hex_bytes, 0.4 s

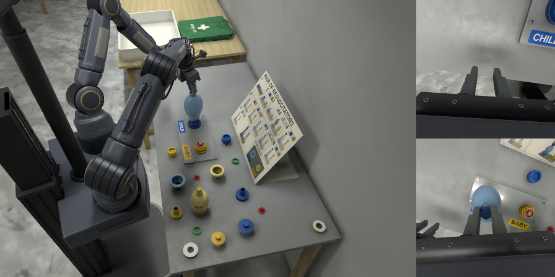R -77 802 1080, 16 98 12, 58 0 -81, 18. L -236 918 1192, 0 100 0, 27 0 -96, 27. Base. Camera 1749, -1 72 70, 100 1 0

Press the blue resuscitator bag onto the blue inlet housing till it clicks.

7F67FF86F8077E1802D99800800800800800800C1D800800800
